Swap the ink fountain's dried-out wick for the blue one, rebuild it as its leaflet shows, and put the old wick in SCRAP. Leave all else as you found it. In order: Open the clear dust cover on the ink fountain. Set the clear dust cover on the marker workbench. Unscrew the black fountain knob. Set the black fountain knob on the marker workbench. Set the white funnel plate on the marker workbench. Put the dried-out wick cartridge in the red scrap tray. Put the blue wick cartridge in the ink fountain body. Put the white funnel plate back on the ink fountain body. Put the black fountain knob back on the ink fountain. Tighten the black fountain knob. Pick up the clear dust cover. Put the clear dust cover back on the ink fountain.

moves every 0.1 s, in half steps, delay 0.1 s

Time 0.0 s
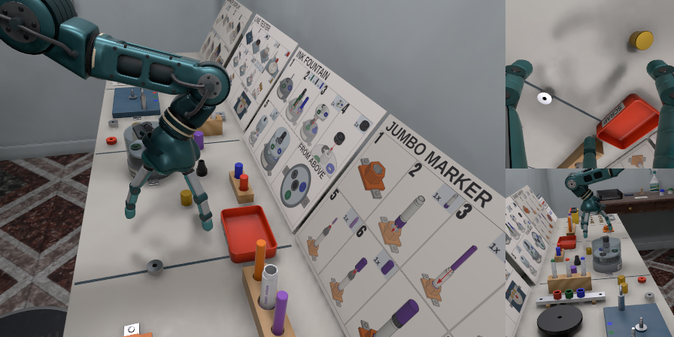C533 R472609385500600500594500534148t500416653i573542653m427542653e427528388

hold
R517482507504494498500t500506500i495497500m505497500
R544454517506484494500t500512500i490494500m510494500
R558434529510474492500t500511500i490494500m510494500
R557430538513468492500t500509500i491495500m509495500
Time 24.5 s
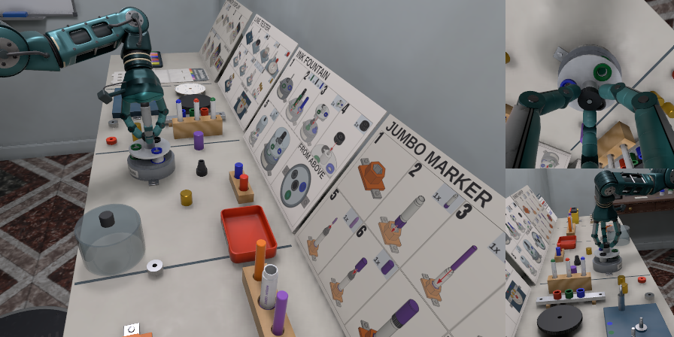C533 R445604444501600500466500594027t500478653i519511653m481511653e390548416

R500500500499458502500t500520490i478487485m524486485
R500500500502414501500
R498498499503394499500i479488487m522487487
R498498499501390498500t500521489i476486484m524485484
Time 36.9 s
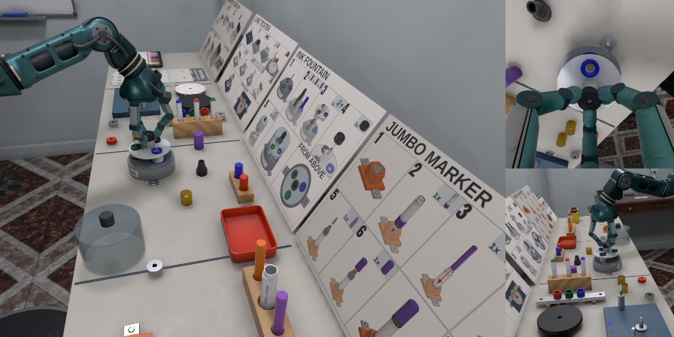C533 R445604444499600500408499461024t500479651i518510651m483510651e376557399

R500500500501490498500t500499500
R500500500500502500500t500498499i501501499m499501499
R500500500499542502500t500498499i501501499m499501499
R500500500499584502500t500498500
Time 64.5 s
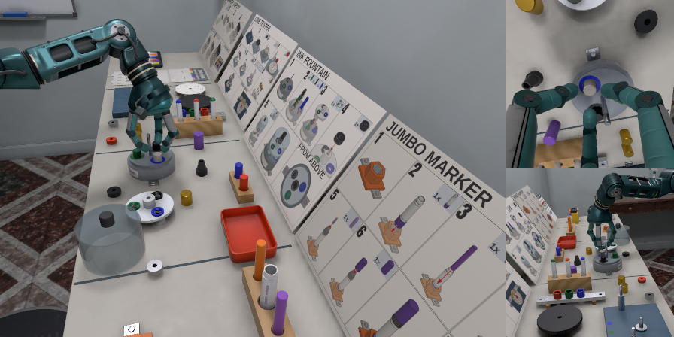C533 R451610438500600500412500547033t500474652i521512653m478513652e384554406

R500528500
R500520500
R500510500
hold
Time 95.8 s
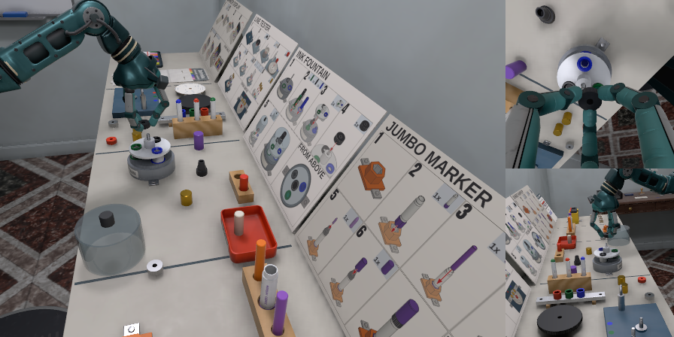C533 R444596442500600499407500464022t500480651i517510651m483510651e376557399

R503518507
R500516500500498500500
hold
hold
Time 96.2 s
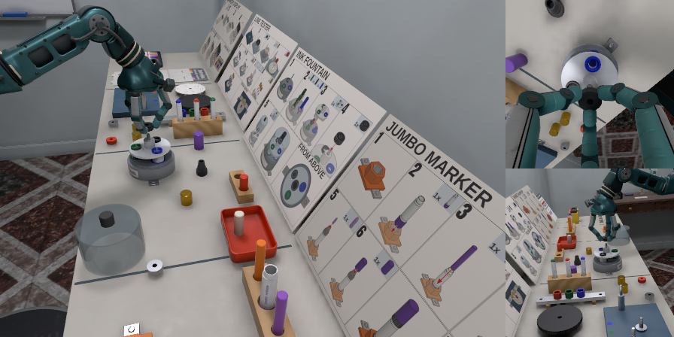C533 R445598444500600500409500458022t500480651i517510651m483510651e377557399

hold
R500506500500498500500
R500512500500496500500
R500516500
R500518500
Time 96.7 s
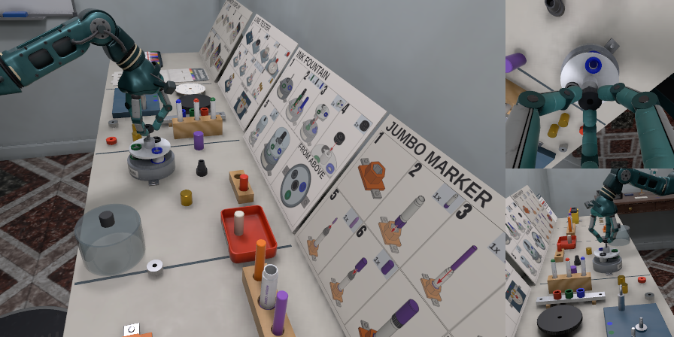C533 R445601444500600500410500456022t500480651i517510651m483510651e377557399

R500518500
R500516500
hold
hold
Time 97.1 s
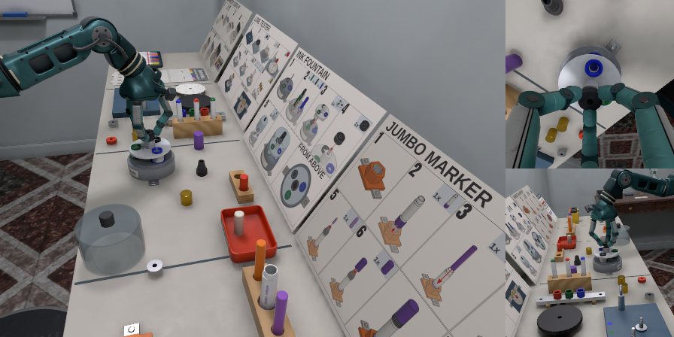C533 R445604444500600500410500456022t500481651i517510651m483510651e376557398

hold
R500500500500546500500
R500500500500592500500
R500500500500610500500
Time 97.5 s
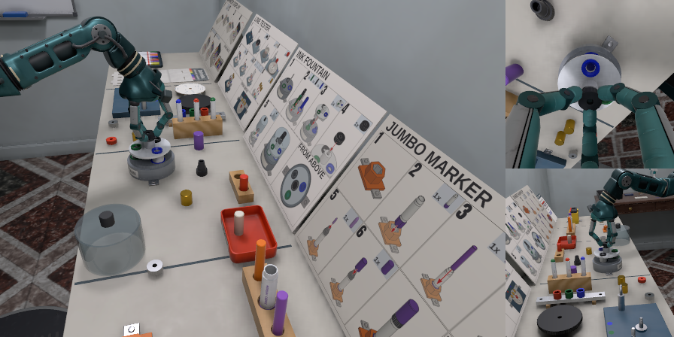C533 R445604444500600500403500477022t500480651i517510651m483510651e376557399

R500500500500612500500
R500500500500612500500
R500500500500610500500
R499500502499610502500
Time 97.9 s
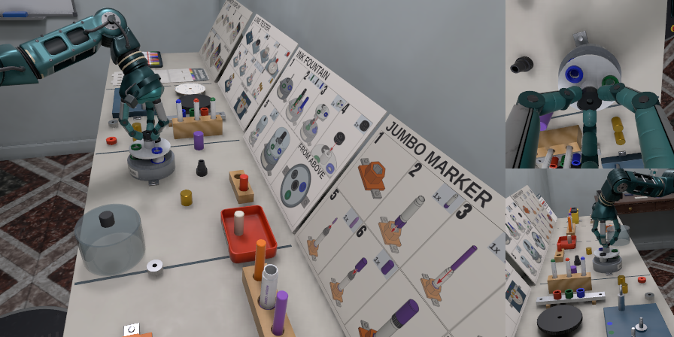C533 R445604444500600501417500556022t500481651i517510651m483510651e382554407

R499500502499604502500t500517491i477487486m523486485
R500500500499568502500t500506497i492495496m508495496
R500500500500530500500t500499500i501500500m499500500
R500500500500510500500t500499500
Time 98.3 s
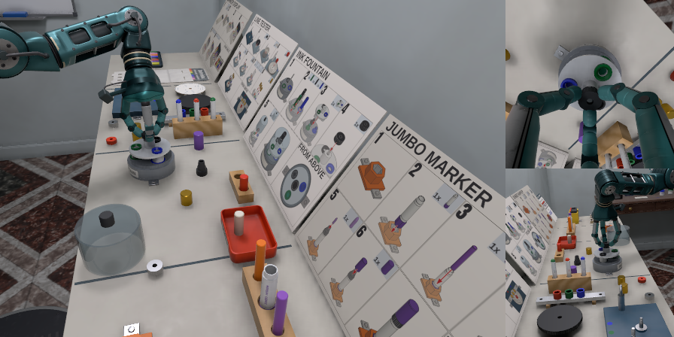C533 R445604444500600500466500594025t500479651i518511652m482510652e390548416

R500500500500498500500t500499500i501501500m499501500
R500502500501458503500t500498500i501501500m499501500
R499502502502416501500t500496500i503502500m497502500
R499502502500394500500
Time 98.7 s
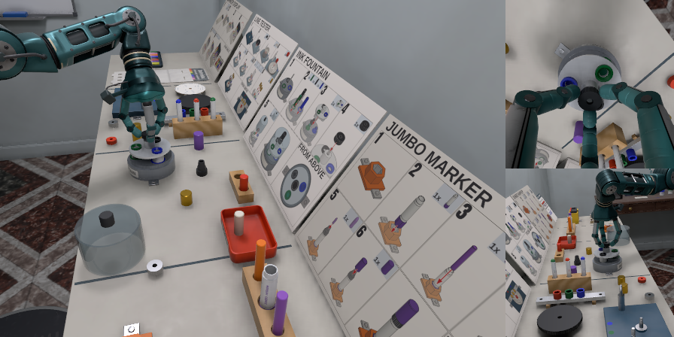C533 R445604444499600501440499580030t500476651i521512652m480511652e387551413

R498500499499390497500m497502500
R499498497501390498500i502501500m497502500
R499500497501392498500t500498500
R501500498501390498500t500498501i502501501
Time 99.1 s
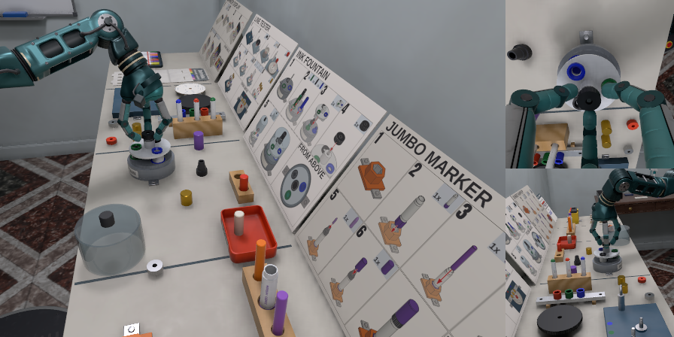C533 R445604444499600500401499511037t500474651i523513652m477514652e379556403

R502500501501398498500t500501501i499499500m502499500
R503500499501434498500t500507501i494496501m507496501
R501500498501470498500t500502499i497498499m503498499
R500500500502488501500t500510496i486492494m514492494
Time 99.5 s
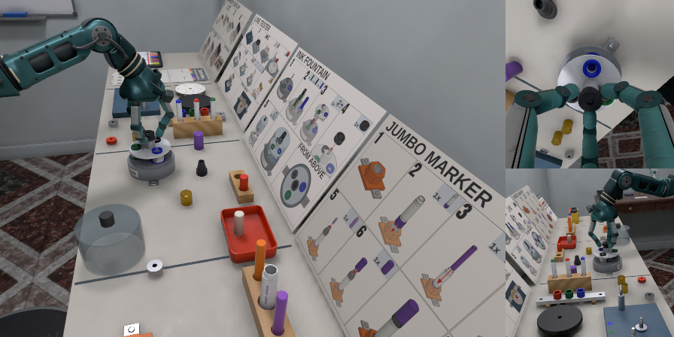C533 R445604444500600500407500462030t500477652i521512653m480512653e376557399

R500500500502494501500t500504500i497498500m503498500
R500500500500494500500t500497501i501500500m499501501
R500500500500502500500t500506497i488493494m511493494
R498502499499542502500t500517490i475486484m524486484
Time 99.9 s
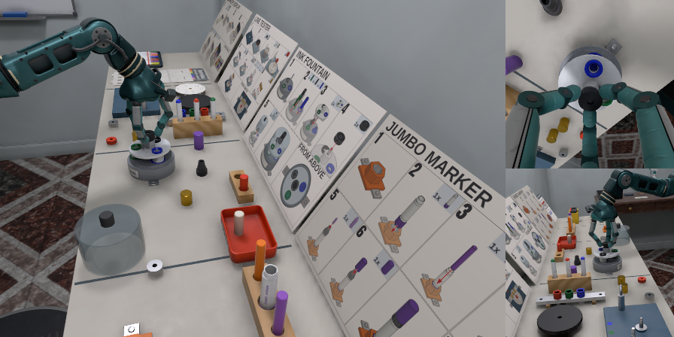C533 R445604444500600500409500458026t500478651i519511652m482510652e376557398

R500500500499586502500t500523488i470482479m530483479
R500498500500608500500t500522488
R500498500498612499500i472484481
R500498500498612499500m528484481
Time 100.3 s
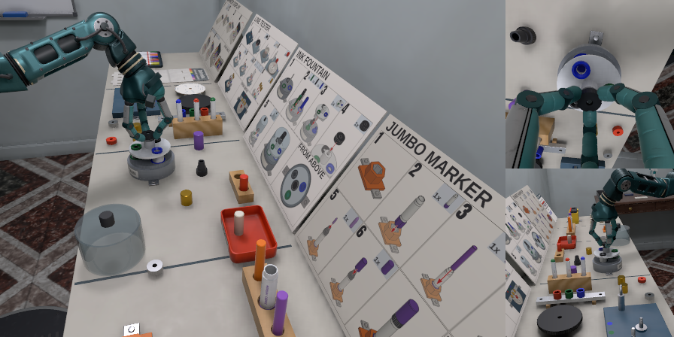C533 R445604444500600500404499528023t500480650i517510651m483510651e380555405

R500498500500612500500
R500498500500612500500
R500498500500604500500t500516492i478487487m522487487
R500496500499568502500t500506498i492495497m508495497
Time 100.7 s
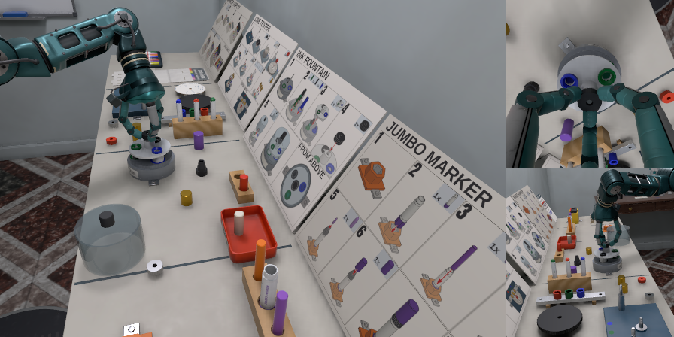C533 R445604444500600501455500589023t500480650i517510651m483510651e389549414

R500496500499528502500t500499500i501500500m499500500
R500498500500510500500t500499500
R500500500500498500500t500498499i501501499m499501499
R500500500500458500500i501501499m499501499
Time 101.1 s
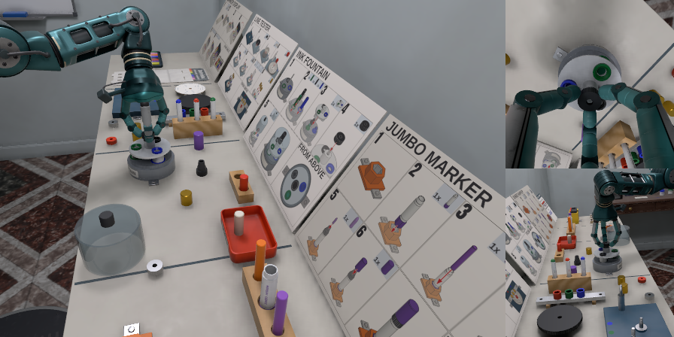C533 R445604444500600500466500594028t500478651i519511651m481511651e391548416

R499500502500416500500t500498500m499501500
R498500499500394500500
R498500499500390500500
R499500497501390498500i502501500m498501500
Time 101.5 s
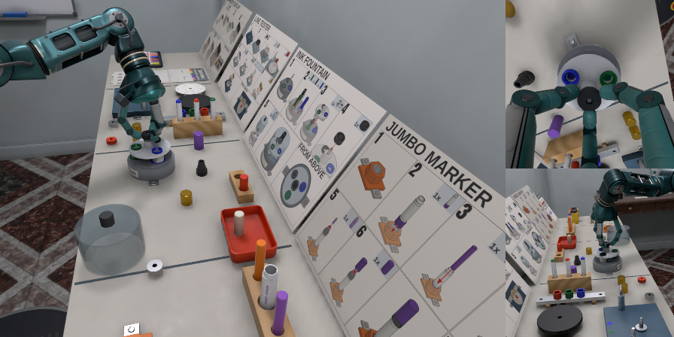C533 R445604444499600500419499558030t500476651i520512651m480512651e384552410

R501500498501390498500t500499501i503502501m497502501
R501500498501392498500t500498501
R500500500501398498500t500499501i501500501m500500501
R500500500501434498500t500503501i495497501m503498501
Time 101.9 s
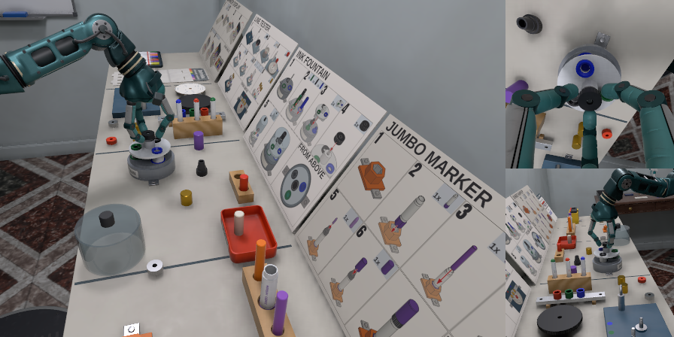C533 R445604444500600500402500481035t500474651i523513651m477513652e377557401

R501500498500472500500t500503501i493496501
R501500498502490501500t500504500i497498500m504498500
R500500500502494501500t500505500i500500499m505497500
R499502502500494500500t500501500i498499499m502499499
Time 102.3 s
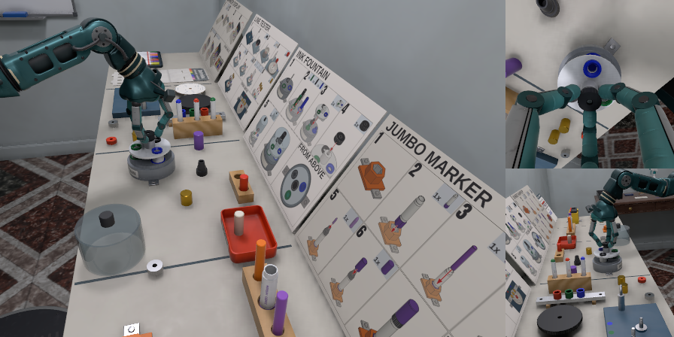C533 R445604444500600500409500459027t500478653i519511653m481511653e376557398

R500502500500500500500t500510496i485491493m513492493
R500502500500540500500t500517491i475486486m522487486
R500500500499586502500t500518491i475486486m523487486
R499500502500608500500t500518490i475486485m524487485
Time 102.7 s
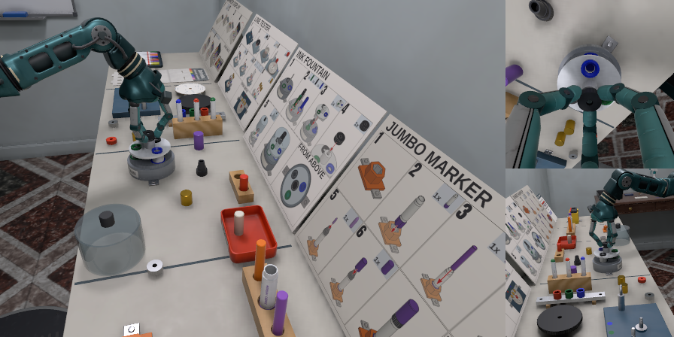C533 R445604444499600500401499487023t500480652i517510652m483510652e377557401

R499500502500612500500t500521489i473484483m526485483
R499498502500612500500t500523487i470483479m529484480
R501498503497612501500t500524486i469482478m530483478
R501498503497612501500
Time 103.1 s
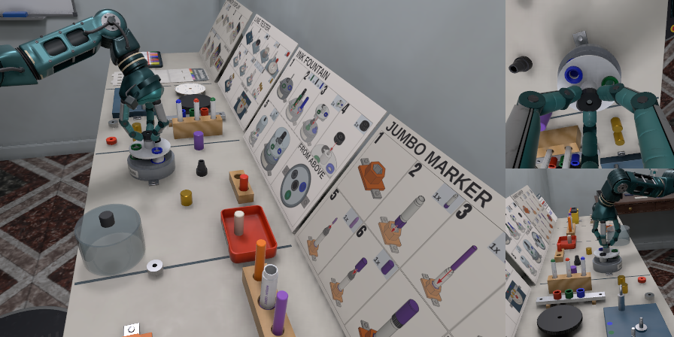C533 R445604444500600501417499556023t500480651i517510652m483510652e381554407

R502498501500606500500m530483479
R500498500500566500500
R500496500499524502500
R500496500499504502500
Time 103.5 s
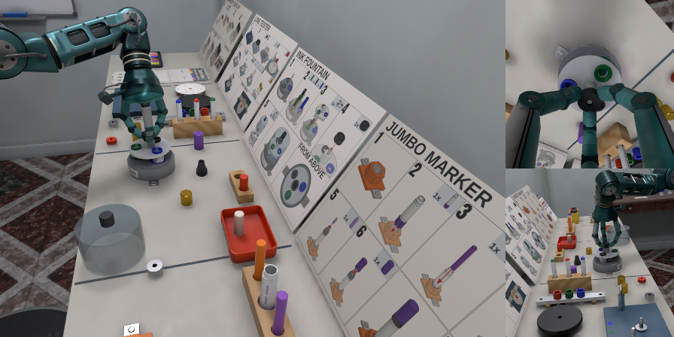C533 R445604444500600500464500593022t500480651i517510652m483510651e390548415

R500498500t500518491i475485484m524487485
Rt500516492i477487486m522488487
Rt500512494i483490490m517491491
R500498500500504500500t500505498i494496497m506497497
R500498500500506500500t500500499i501500500m499500500
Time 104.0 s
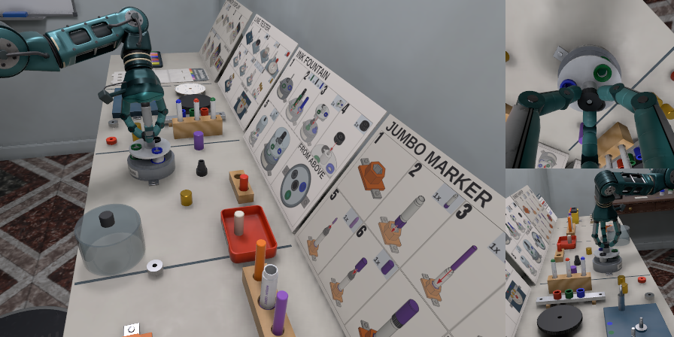C533 R445604444500600500465500594024t500479652i517510652m482510652e390548416

R500498500500506500500t500499500
R500498500500500500500t500499500i501500500m499501500
R500500500500460500500t500498500i501501500m499501500
R499502502500416500500t500495500i505503500m496502500
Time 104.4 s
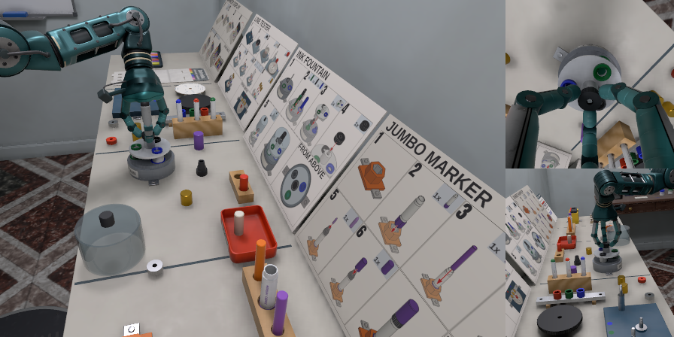C533 R445604444500600500463500593028t500477652i519511652m481511652e391548416

R498502499500394500500t500494500i505503500m496503500
R499500497501390498500t500496500m496502500
R499500497501390498500
R498500499500390500500
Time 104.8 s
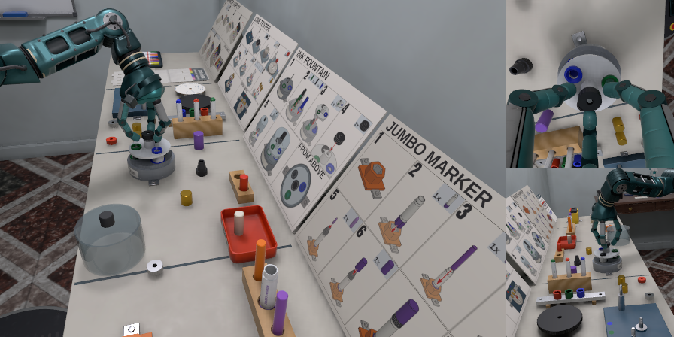C533 R445604444500600500409500540039t500472652i524514652m477514652e382554408

R500500500500392500500t500500501
R503500499503400499500t500501501i498499500m502499500
R501500498503434499500t500507500i493496500m507496500
R501500498501470498500t500506500i496497500m504498500
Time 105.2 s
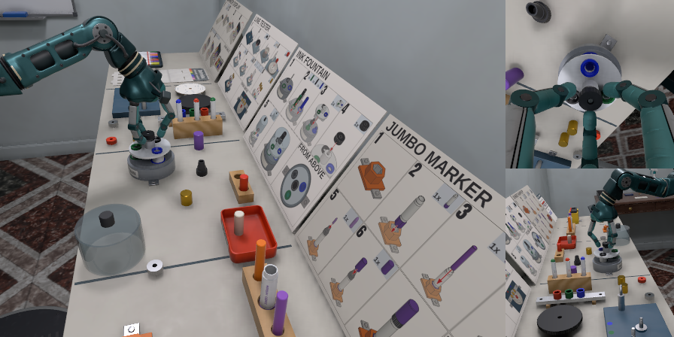C533 R445604444500600500407500464035t500474653i523513653m478513652e376557399

R500500500501488498500t500508497i491495496m509495496
R500500500500494500500t500501500i498499500m501499500
R500500500500494500500t500501501i500500501m499501501
R500500500500502500500t500508497i488493495m511494495
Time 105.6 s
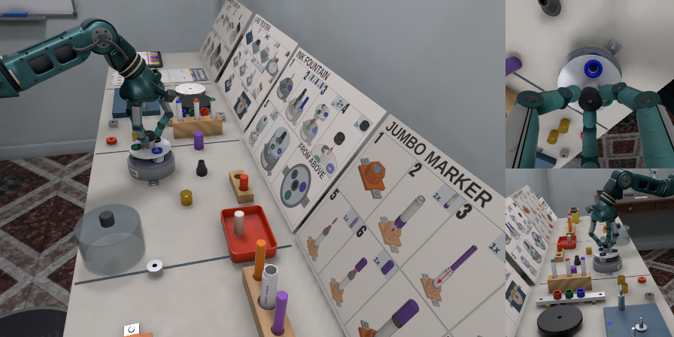C533 R445604444500600500410500457028t500478652i520512653m481511652e376557398

R498500499500542500500t500518491i476486485m523486486
R498500499499586502500t500518490i476486484m524486485
R500500500500608500500i478487486m522487486
R499498502500612500500t500520490i476486484m525486484
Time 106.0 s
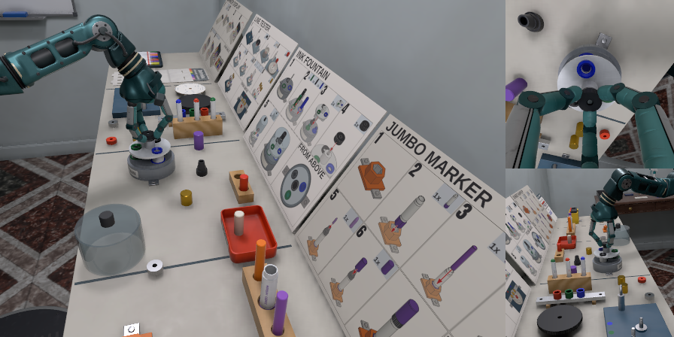C533 R445604444499600500400499497023t500481651i517510651m483510651e377557401

R499498502500612500500t500522488i473484481m527484481
R499498502500612500500t500523487i471483480m529483480
R499498502499612502500m528483480
R499498502499604502500t500517491i478487486m522487486
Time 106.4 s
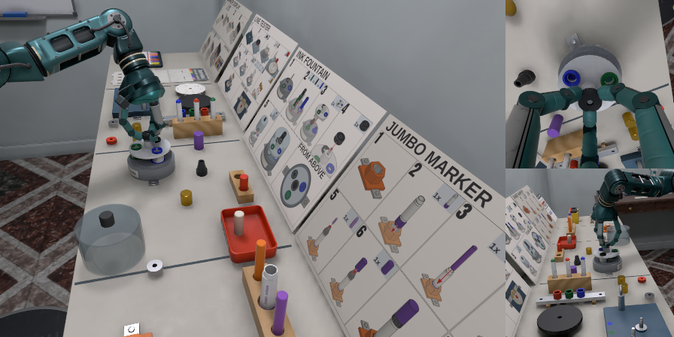C533 R445604444500600501439499579022t500481651i517510651m483510651e386551412

R499498502497568501500t500506497i492495496m508495496
R499498502499530502500t500499500i501500500m499500500
R499498502501510503500t500499500
R500498500502498501500t500499500i501501500m499501500
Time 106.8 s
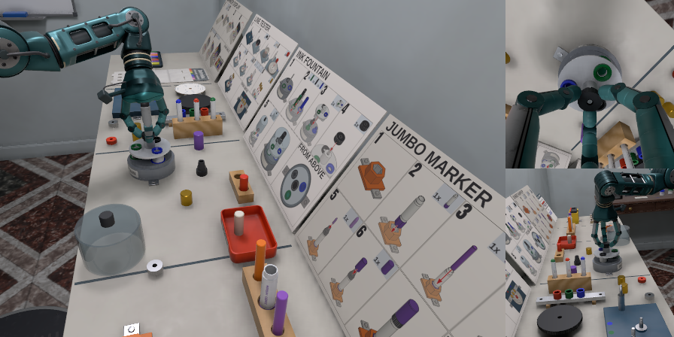C533 R445604444500600500467500594026t500479651i519511652m482511651e390548416

R500500500500458500500t500499500i501501500m498501500
R499500502500416500500t500497500i503502500m497502500
R497500501500394500500t500497499
R499500497500390500500
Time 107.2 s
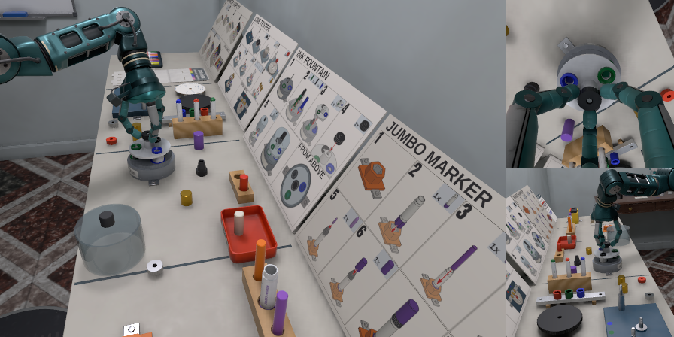C533 R445604445499600501432499574032t500476652i521512652m479512651e387551413

R499500497501390498500t500498500i502501500m498501500
R501500498501392498500t500498501
R501500498501392498500m498501501
R500500500501398498500t500500501i499499501m501500501
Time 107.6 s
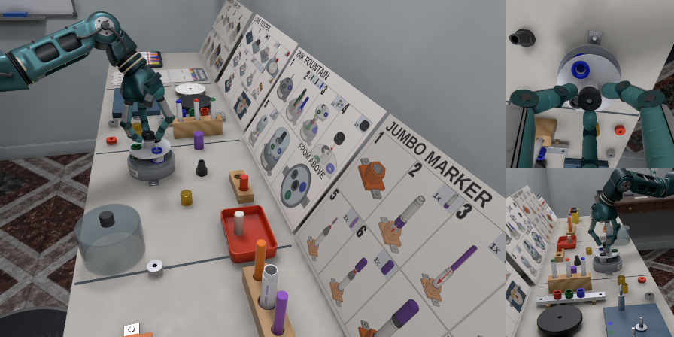C533 R445604444499600500400499491037t500473652i523513652m477513652e377557401

R500500500501432498500t500506501i494496501m506497501
R501500498501470498500t500502500i498499499m503499499
R501500498500490500500t500511496i486492494m514492494
R500502500500494500500t500504500i499500500m503498500
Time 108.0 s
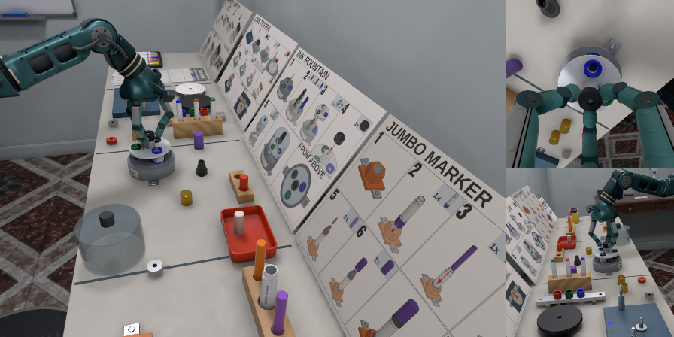C533 R445604444500600500409500459027t500478651i519511651m481511651e376557399

R500500500500494500500t500500501i502501501m498501501
R500500500502502501500t500506497i489494495m511494495
R498502499501542503500t500517491i476486485m523487485
R498502499499586502500t500523486i469482478m531483478
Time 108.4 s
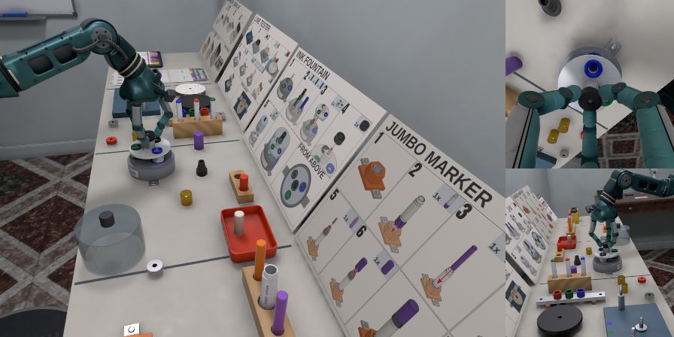C533 R445604444500600501408500462025t500479651i518510651m482510652e376557398

R499500502498608499500t500523487i471484480m529483479
R499498502498612499500t500522488m529484480
R499498502500612500500
R500498500500612500500
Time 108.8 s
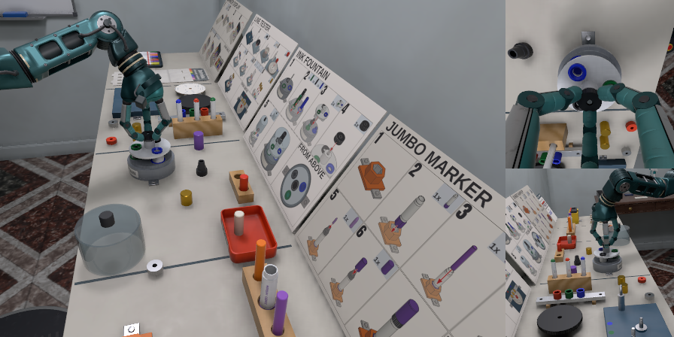C533 R445604444500600500408500538022t500480651i517510651m483510651e380555405

R499498502500612500500
R499498502499604502500t500517492i478487487m522487487
R500498500499568502500t500506497i492495496m508495496
R500498500499528502500t500499500i501500500m499500500
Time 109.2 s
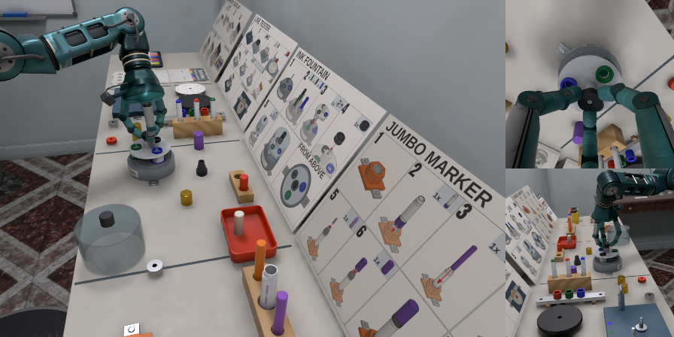C533 R445604444500600500463500593023t500480651i517510651m483510651e390548415

R500498500500510500500t500499500
R500500500500498500500t500499500i501501500m499501500
R499500502500458500500t500498500i501501500m499501500
R499500502502416501500t500497500i502501500m498501500
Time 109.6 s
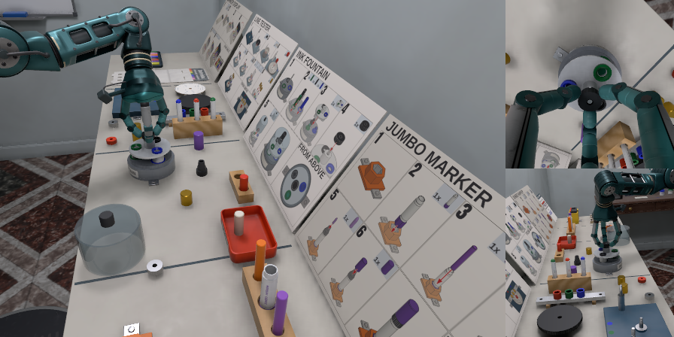C533 R445604444500600500456500590029t500477651i520511651m481511651e389549415

R500500500500394500500t500498499
R501500498500390500500
R498500499501390498500t500498500i502501500m498501500
R498500499501392498500t500498502i503502501m497502501
